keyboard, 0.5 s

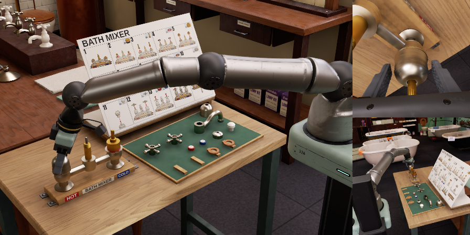R -341 754 1162, -31 95 0, -1 0 -100, 62. Base. Camera 1680, -1 47 89, 100 1 0

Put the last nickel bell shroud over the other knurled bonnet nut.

> d4 r55 w5
